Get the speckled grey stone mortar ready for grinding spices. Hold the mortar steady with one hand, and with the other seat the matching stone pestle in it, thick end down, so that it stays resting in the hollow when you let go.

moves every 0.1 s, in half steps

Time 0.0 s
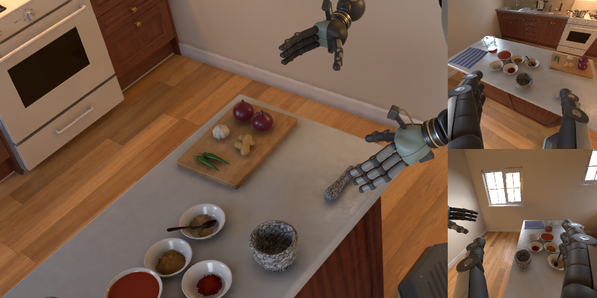C540 R523732591444507417417497556126t500425645i523574647m500574647r477574647e577687717 L542746509417550525533508594126t500576645i523426647m500426647r477426647e677702475

R503498503 L503498501
Lt500502499i500498499m500498499r500498499
Lt500510494i500490495m500490495r500490495
L503498503t500519487i500480489m500480489r500480489
Lt500524482i500478486m500478486r500478486
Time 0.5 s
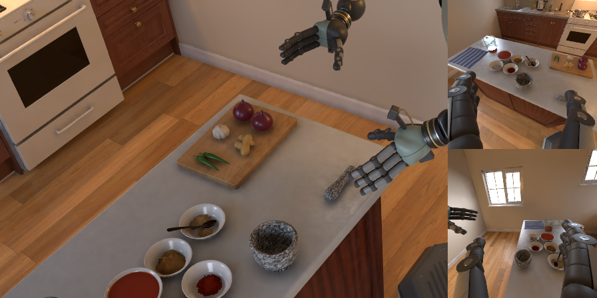C540 R523732591444508417417497556126t500425645i523574647m500574647r477574647e577687717 L542746509417550525533507594126t500586638i523413640m500413640r477413640e677701475

Lt500520484i500481486m500481486r500481486
hold
Lt500506494
Li500497498m500497498r500497498
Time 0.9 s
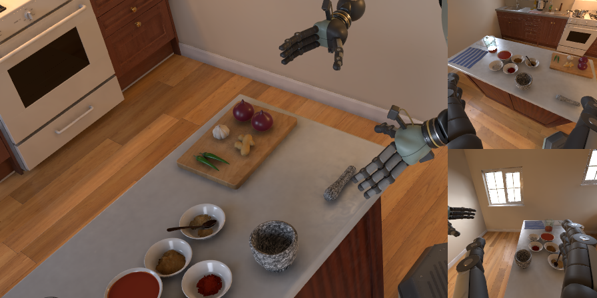C540 R523732591444508417417497556126t500425645i523574647m500574647r477574647e577687717 L542746509417550525533507594126t500601626i523400630m500400630r477400630e677701475

hold
Rr500503499
Rr500511495
Rr500517491
Rr500521487
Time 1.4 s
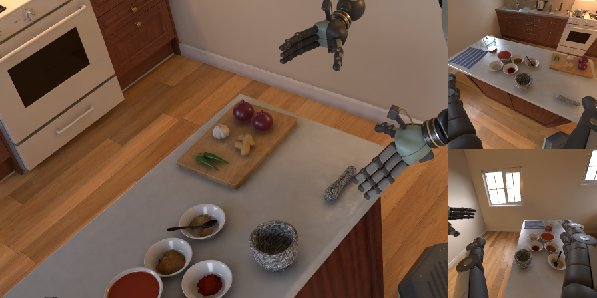C540 R523732591444508417417497556126t500425645i523574647m500574647r477583643e577687717 L542746509417550525533507594126t500602625i523397628m500397628r477397628e677701475

Rr500517489
Rr500511492
Rr500508494
hold
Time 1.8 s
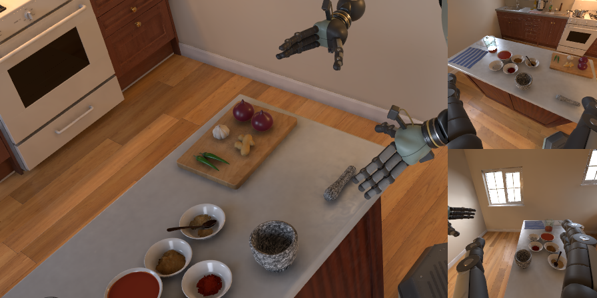C540 R523732591444508417417497556126t500424645i523574647m500574647r477600631e577687717 L542746509417550525533507594126t500602625i523397628m500397628r477397628e677701475

hold
R506508504504500498500t500504500i500496500m500496500e500506504 L496504502507496497500
R510524509508500494500t500507500i500493500m500493500e502514514 L486512502520492491500
R512544512515502489500t500510500i500490500m500490500e501522517 L475520502536486487500
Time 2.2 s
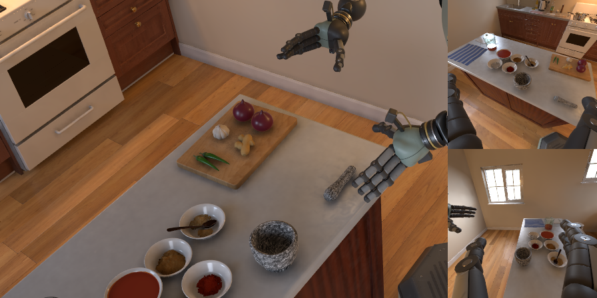C540 R524734592445511418417497556124t500428645i523570647m500570647r477603629e577689719 L540748509418551526530500595126t500602625i523397628m500397628r477397628e674702473

R508562514520502485500t500511500i500490500m500490500e497524514 L466530502547478482500
R506572515521502484500t500509500i500490500m500490500e491528510 L461536502553474477500
R507576512521502484500t500508500i500490500m500490500e484528503 L460536502554476474500
R511578510521500484500t500506499i500489499m500489499e478532501 L462538503552476473500
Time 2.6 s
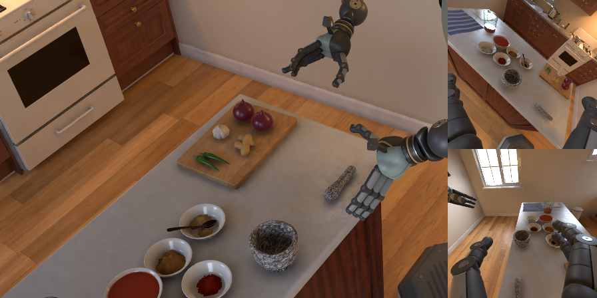C540 R525749595445529421417498556100t500439646i523557647m500557647r477603629e576695721 L532755509422553532510460591126t500602625i523397628m500397628r477397628e663708466

R514578511520500487500t500506499i500489499m500489499e477538501 L462540503552474473500
R516576511519502488500t500507500i500489500m500489500e474536496 L465540504550472474500
R519574509519502488500t500508500i500489500m500489500e474522485 L466542506549474472500
R522576510519502488500t500509500i500489500m500489500e474508481 L465544504550474469500
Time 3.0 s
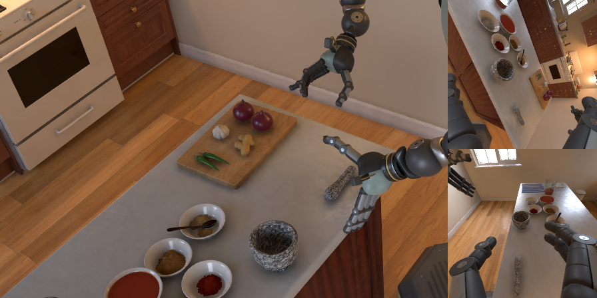C540 R528767597449546427418497557080t500446645i523544647m500544647r477603629e570702720 L523765510426555538482429568126t500602625i523397628m500397628r477397628e651717461

R522576510517502488500t500509500i500490500m500490500e473510479 L464546503550472469500
R524576509517500488500t500509499i500495500m500495500e472526482 L465548504547472468500
R527574512517500488500t500509499i500496500m500496500e473528477 L466550506547472467500
R530572513517502488500t500510500 L464550507547472467500
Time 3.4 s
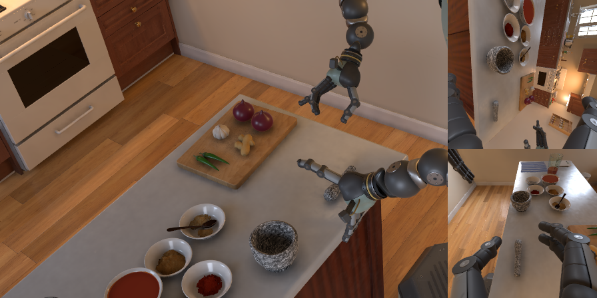C540 R533784599453559435418497557062t500456645i523536646m500536646r477603629e565707716 L515777511431557545452418531126t500602625i523397628m500397628r477397628e639728459

R532572514517502488500t500501500i500499500m500499500 L466552508546470465500
R532572512515502489500t500506499i500494499m500494499r500498501 L468554507544470466500
R532570512515502489500t500501500i500499500m500499500r500499500e472534475 L467554505544472466500
R530574513517500488500t500505500e472542475 L466556508544470461500
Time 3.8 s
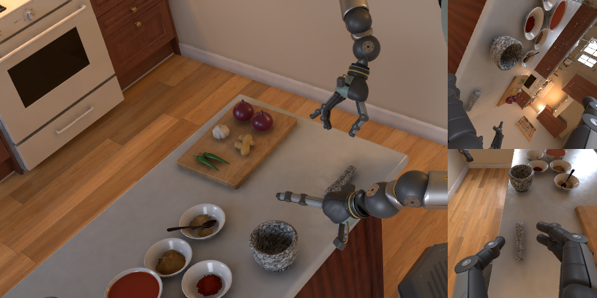C540 R540801601457570443418497558053t500461644i523532646m500532646r477601630e559711710 L507789512436559550429430491126t500602625i523397628m500397628r477397628e629739460

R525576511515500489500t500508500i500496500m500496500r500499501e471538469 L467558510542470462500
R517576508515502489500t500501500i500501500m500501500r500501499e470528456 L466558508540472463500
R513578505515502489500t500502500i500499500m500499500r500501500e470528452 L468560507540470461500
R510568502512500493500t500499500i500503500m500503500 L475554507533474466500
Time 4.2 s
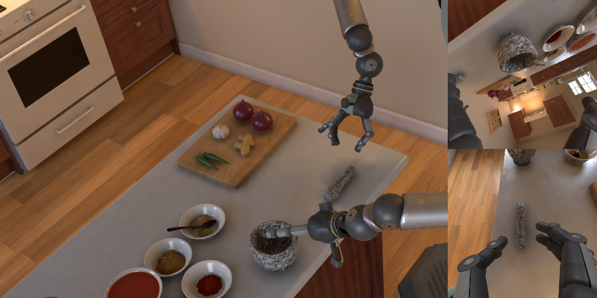C540 R544818603463580452419497558049t500465645i523532646m500532646r477602629e552719701 L500803514443560556418463455126t500602625i523397628m500397628r477397628e618751463

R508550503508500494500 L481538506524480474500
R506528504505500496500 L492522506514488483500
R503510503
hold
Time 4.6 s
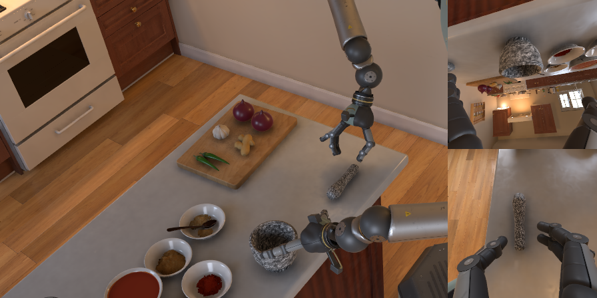C540 R544826603466583455418497558051t500465645i523533646m500533646r477603629e550723697 L497809515445560558419481444126t500602625i523397628m500397628r477397628e613755466

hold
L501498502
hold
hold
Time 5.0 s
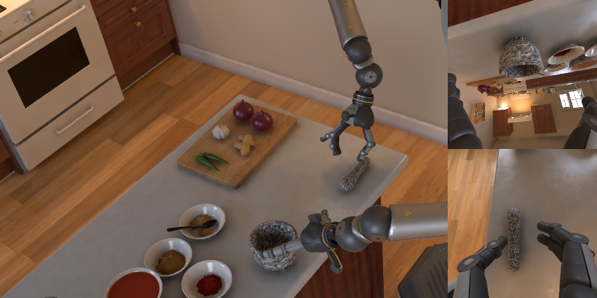C540 R544826603466583455418497558051t500465645i523533646m500533646r477603629e550723697 L497809515445561558419481444126t500602625i523397628m500397628r477397628e613755466

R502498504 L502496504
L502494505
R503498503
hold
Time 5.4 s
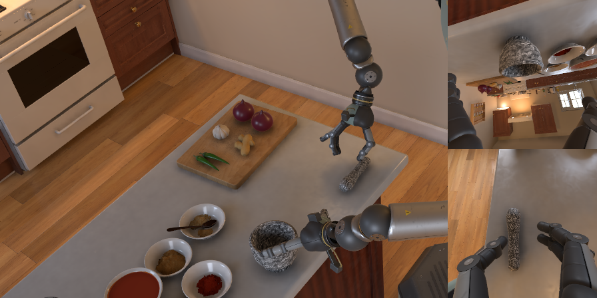C540 R544826603466583455418497558051t500465645i523533646m500533646r477603629e550723698 L497809515445561558419481444126t500602625i523397628m500397628r477397628e613755466

L503498501
R507498506t500502500i500499500m500499500 L501502502t500498502i500503502m500503502r500503502
R526494515t500503500i500498500m500498500 L495514509t500496505i500506504m500506504r500506504
R546494526502500499500t500506500i500496500m500496500r500496503e509516525 L490530517
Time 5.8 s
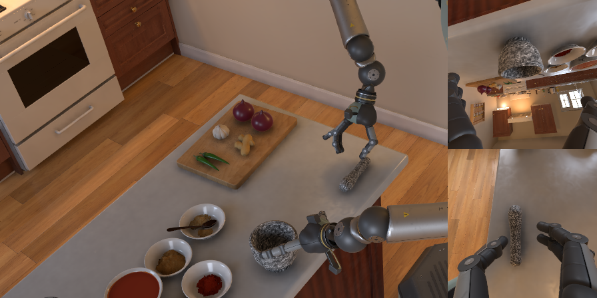C540 R547825604466583455418497558050t500466645i523533646m500533646r477603629e551723699 L496810515445561558419481444126t500601626i523400630m500400630r477400630e612756466

R557512532t500501500i500500501m500500501r500500499e511540535 L483548527t500495505i500505503m500505503r500505503
R552536525i500500501m500500501r500501499e510558528 L481558530501498502500t500493505i500505502m500505502r500505502
R528556510501498502500i500501500m500501500e504562509 L478560534t500492506i500505502m500505502r500505502
R503562492 L476554530t500493505i500505503m500505503r500505503
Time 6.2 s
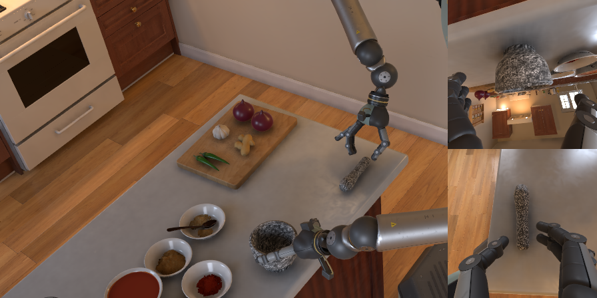C540 R556834608466583456418496557047t500467645i523532647m500532647r477603629e552734704 L491824522445560558420480443126t500594633i523408634m500408634r477408634e607763471

R493554488500500500500 L473542527i500506504m500506504r500506504
R494542492 L477538527t500495504i500505504m500505504r500505504
R498528496 L483528525i500504503m500504503r500504503
R502516499 L490518517t500496503i500504503m500504503r500504503
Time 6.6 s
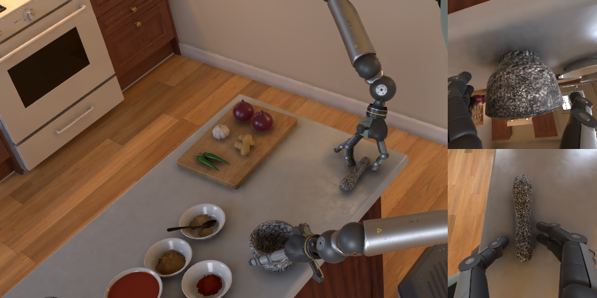C540 R554842606466583456418497557047t500468644i523532646m500532646r477603629e552742702 L486832528445560558420481444126t500589637i523413638m500413638r477413638e601768476

R501510502 L495506509t500495503i500504503m500504503r500504503
Rt500498501 Lt500495503i500504503m500504503r500504503
Lt500496503i500504503m500504503r500504503
Lt500497502i500505503m500505503r500505503
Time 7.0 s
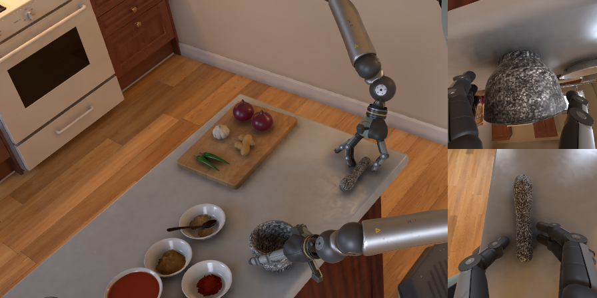C540 R555842606466583455418498557046t500468644i523532646m500532646r477603629e552742702 L485832528444560558420480443126t500584640i523418642m500418642r477418642e599769477

Rt500497502 Lt500496502i500505503m500505503r500505503
Lt500495503i500505503m500505503r500505503
Rt500496502 L503496501t500497502i500505503m500505503r500505503
Lt500497502i500505503m500505503r500505503
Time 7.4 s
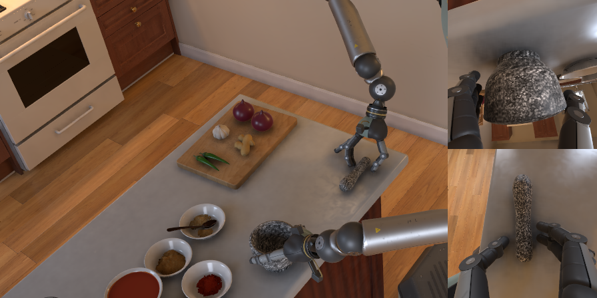C540 R554842606467583455418498557046t500468645i523532646m500532646r477603629e552742702 L485832528444560558420480443126t500581642i523423645m500423645r477423645e599769477

Lt500502499i500505502m500505502r500505502
Li500506501m500506501r500506501
Rt500496501 Li500505500m500505500r500505500
Li500505500m500505500r500505500
Rt500495501 Li500504500m500504500r500504500
Rt500495502 Li500505500m500505500r500505500
Li500504500m500499500r500504500
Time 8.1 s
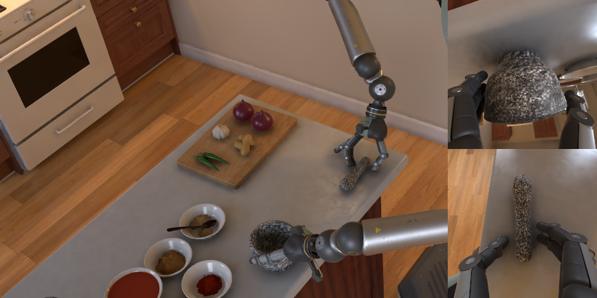C540 R554842606467583455418498557047t500467645i523532646m500532646r477603629e552742702 L486832528445560558420480443126t500583641i523436647m500433646r477435647e600769477

Li500504500m500499500r500504500
Rt500499501i500499500m500499500 Li500504500r500501500
Rt500504500i500495500m500495500 Li500504500r500499500
Rt500505500 Li500504500
Rt500505500i500495500m500495500 Li500504500
Rt500505500i500495500m500495500 Li500504500
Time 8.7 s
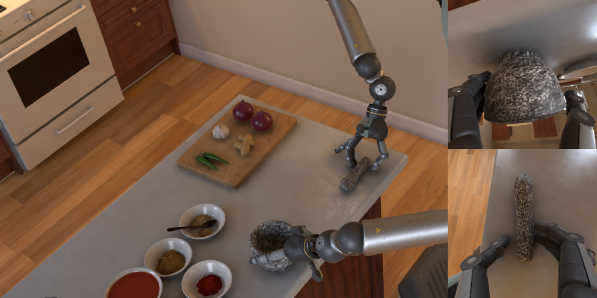C540 R555842606467583455418498557040t500470645i523528646m500528646r477603629e552742702 L486832528444560558420480443126t500583641i523441647m500431646r477434647e600769477

Rt500505500i500495500m500495500 Lt500492504i500499500m500501500r500501500
Ri500495500m500495500 L500498500t500487506i500501501m500503501r500503501
Rt500505500i500495500m500501500 Lt500486506i500502500m500504501r500504501
Ri500495500m500502500 Lt500490504i500505500m500505501
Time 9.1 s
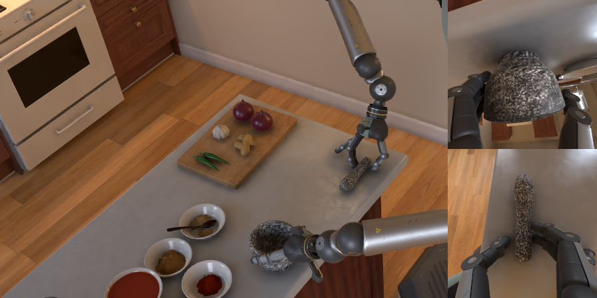C540 R555842606467583455418499557035t500471645i523522647m500523647r477603629e552742702 L486832528444560558420480443126t500576644i523440647m500431646r477434647e600769477

Ri500500501 Lt500493503r500505501
Ri500501500
Rt500505500 Li500504501
Rt500502500i500497499m500498500
Rt500509498i500491498m500493498r500497503
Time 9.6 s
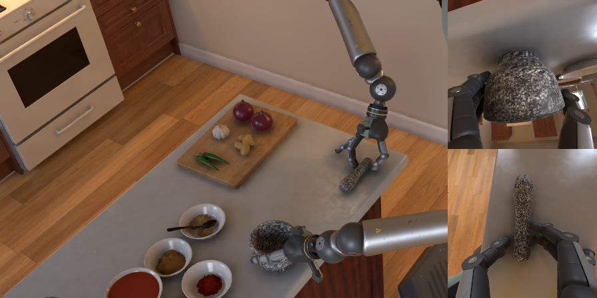C540 R555842606467583455418499557037t500471645i523522647m500526647r477603629e552742702 L486832528444560558420480443126t500576644i523441647m500432646r477434647e600769477

Rt500517495i500485496m500487497r500494505
Rt500524491i500482493m500483494r500494505
Rt500521492r500494505
Rt500521492i500484494m500489496r500494505
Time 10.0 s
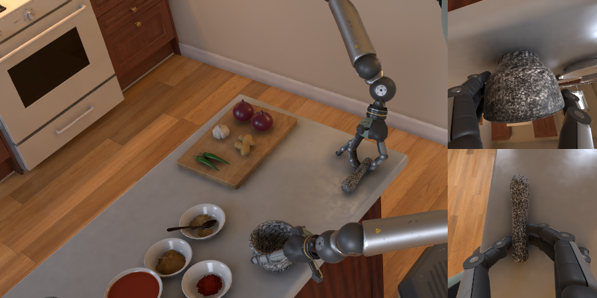C540 R555842605467583455418498557022t500476643i523515645m500516644r477597634e552742702 L486832528444560558420480443126t500576644i523441647m500432646r477434647e600769477

Rt500520493r500494505 Lt500494502m500506502
Rr500494504
hold
hold
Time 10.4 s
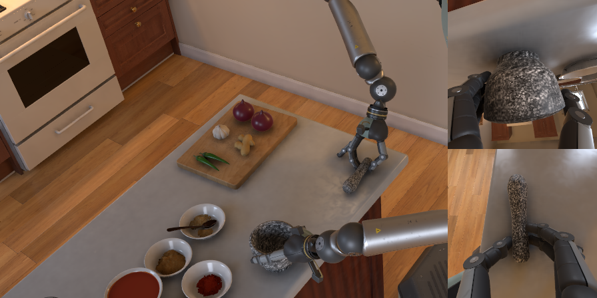C540 R555842605466583455418498558021t500477643i523514645m500516644r477592638e552742702 L486832528445560558420480443126t500576644i523441647m500432647r477435647e600769477

R495490504m500488496r500494504 L502498504500500500500
R492472501504500500500
R489446490504500498500
R485428480505500496500t500518494m500485494
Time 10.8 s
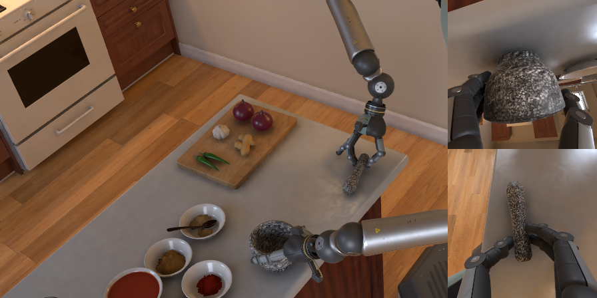C540 R553837605467584457418497557021t500479643i523512645m500518645r477586642e550737699 L486832528445560558420481443126t500576644i523441647m500432647r477435647e600769477

R479420472507498495500e477414447
R473418468507498497500
R471412469506494499500t500518493m500480492
R468410472504490500500t500518493i500493498m500478491
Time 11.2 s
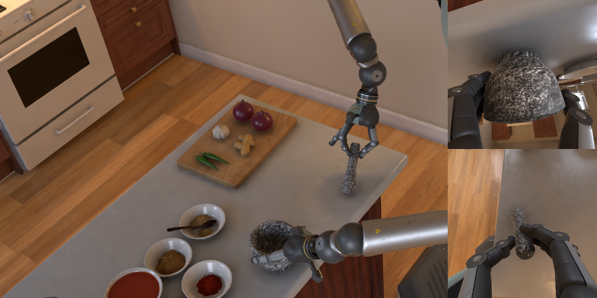C540 R547820598470587460417496555021t500482643i523503641m500520646r477586642e548719690 L486832528445560558420481443126t500576644i523441647m500432647r477435647e600769477

R456414465503488501500i500500502m500476490 L502498504
R444426452502486504500t500517493m500475489
R438440442502484504500e500462465
R432448438502484504500t500518493m500474489
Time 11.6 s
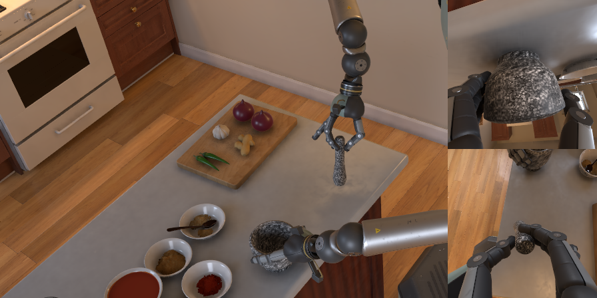C540 R538805590472587460412494547020t500482643i523502643m500520646r477586642e549707684 L486832528445560558420481443126t500576644i523441647m500432647r477435647e600769477

R430454439501486502500
R431460441501488502500
R428464440502488504500
R427470438502486504500m500473488
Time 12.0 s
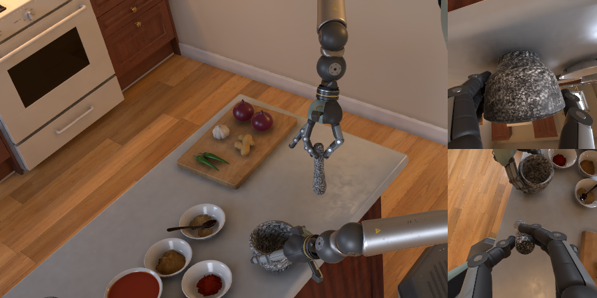C540 R522796575476588459408492537020t500482643i523503643m500520646r477586642e548704673 L486832528445560558420481443126t500576644i523441647m500432647r477435647e600769477

R426472436500486504500
R429476437500488504500
R443482450499492503500
R460488467499494503500e504498448
